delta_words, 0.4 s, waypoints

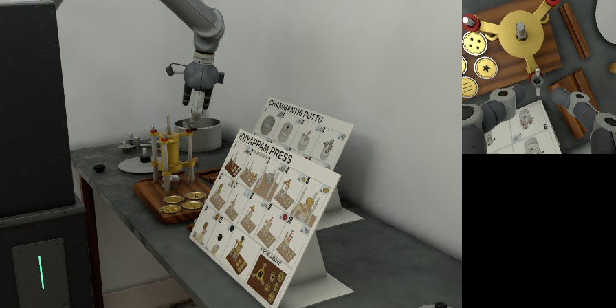R -117 431 1811, -18 98 10, -5 -11 99, 32, tips 0 -28 176, 30 123 159, 0 26 178, -30 119 162. Base. Camera 1437, -1 29 96, 100 3 0

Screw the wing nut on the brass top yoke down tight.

R left 5 away 2 open 1t500500500i500502498m500500500r500506494 B500500500
